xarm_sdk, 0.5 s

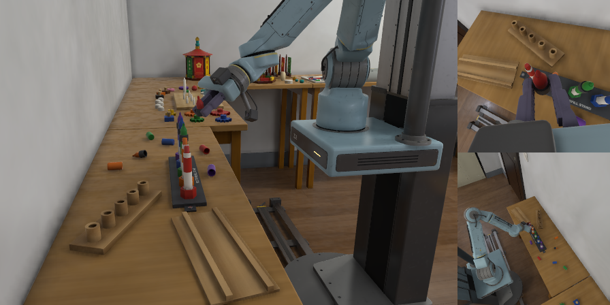R 503 258 188, 71 41 -57, 50 -87 -1, 20. Base. Camera 595 1098 361, -16 -94 -30, -99 17 0
arm.set_servo_cartesian([503.1, 258.5, 188.0, -179.2, -55.4, 29.2])
arm.set_gripper_position(231)
base.move(0.0, 0.0, 0.0)

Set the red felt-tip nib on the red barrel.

arm.set_servo_cartesian([536.0, 318.2, 145.4, -179.0, -65.3, 14.6])
arm.set_gripper_position(0)
base.move(0.0, -0.1, 0.0)
